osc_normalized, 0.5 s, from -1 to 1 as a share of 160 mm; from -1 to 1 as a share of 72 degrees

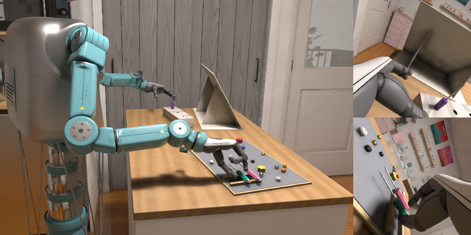R 347 -633 43, 24 -58 -78, 84 -28 47, 12, tips 15 28 124, 15 66 126, 6 44 74. L 635 193 94, -8 -92 -37, -99 4 12, 96, tips 15 12 123, 21 -106 124, 4 -106 125. Base. Camera -360 -1256 463, 57 77 -27, 81 -59 2

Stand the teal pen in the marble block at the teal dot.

[0.036, -0.007, -0.070, 0.000, 0.000, 0.000, 0.75, 0.000, 0.000, 0.000, 0.000, 0.000, 0.000, 0.000, 0.000, 0.000, 0.000, 0.000, 0.000, 0.000, 0.000, 0.000, -1.00, 0.000, 0.000, 0.000, 0.000, 0.000, 0.000, 0.000, 0.000, 0.000, 0.000, 0.000, 0.000]
